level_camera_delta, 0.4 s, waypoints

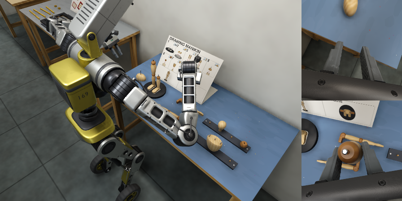R 196 731 835, 19 84 51, 94 -1 -34, 35. L -235 824 1242, 48 82 -32, -56 1 -83, 31. Base. Camera 979, -1 72 70, 100 1 0

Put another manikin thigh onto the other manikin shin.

R399509602500456500490 L500500500500500500500 B500500500
